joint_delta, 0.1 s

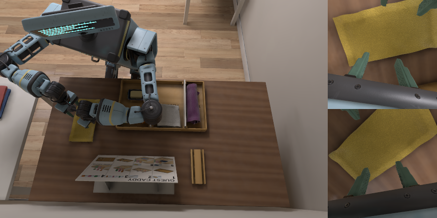R joints 121 25 -92 114 89 -82 7, 427 -35 75, 4 11 -99, 99 -14 2, 58. L joints 119 34 -90 112 91 -77 -20, 456 76 74, 0 -22 -98, -99 14 -4, 58. Torso joints 373. Base. Camera 682 579 1157, -37 -12 -92, -34 94 1

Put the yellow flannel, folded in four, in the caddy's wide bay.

R484510507481509515397500 L499493493510489507591500 B500500500
